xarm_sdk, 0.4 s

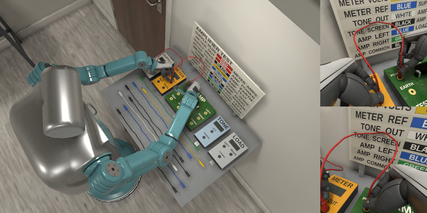R 631 -13 79, 0 54 -84, 100 3 2, 0, tips 17 36 126, 16 52 126, 7 45 64. L 590 79 77, 3 -54 -84, -100 -2 -2, 0, tips 17 -36 124, 17 -54 125, 7 -44 67. Base. Camera 156 -425 1348, 21 30 -93, 81 -58 0
right.set_servo_cartesian([631.4, -13.3, 78.7, 179.0, -32.7, 92.4])
right.set_gripper_position(0)
right.move_thumb(16.9, 36.2, 125.7)
right.move_index(16.5, 52.3, 125.8)
right.move_middle(6.6, 45.3, 63.7)
left.set_servo_cartesian([589.9, 79.5, 76.9, -178.5, -32.6, -89.5])
left.set_gripper_position(0)
left.move_thumb(17.2, -36.3, 123.7)
left.move_index(16.6, -54.2, 125.0)
left.move_middle(6.5, -43.6, 66.5)
base.move(0.0, 0.0, 0.0)

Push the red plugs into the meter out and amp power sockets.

right.set_servo_cartesian([631.2, -14.1, 79.7, 179.9, -32.1, 92.0])
right.move_thumb(15.2, 33.4, 124.7)
right.move_index(15.2, 62.3, 126.8)
right.move_middle(6.6, 44.1, 71.5)
left.set_servo_cartesian([589.5, 80.0, 78.1, -179.5, -32.1, -89.0])
left.set_gripper_position(28)
left.move_thumb(15.0, -32.6, 123.9)
left.move_index(15.2, -60.4, 125.3)
left.move_middle(6.5, -43.6, 71.2)
base.move(-0.1, 0.1, 0.0)
